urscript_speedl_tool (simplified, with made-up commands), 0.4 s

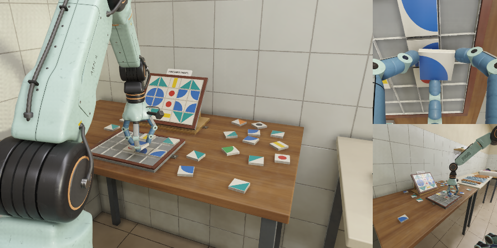R -165 417 879, 0 100 0, -84 0 -54, 51, tips 0 -32 146, 33 19 146, -26 15 147. Base. Camera 471, 0 37 93, 100 1 0

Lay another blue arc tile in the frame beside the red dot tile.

speedl(in_tool([-0.192, 0.088, 0.002, 0.00, 0.01, -0.14]), a=5)
rq_move(191)
set_thumb([0.000, 0.000, 0.000])
set_index([0.000, 0.000, 0.000])
set_middle([0.000, 0.000, 0.000])
set_base([0.000, 0.000, 0.000])
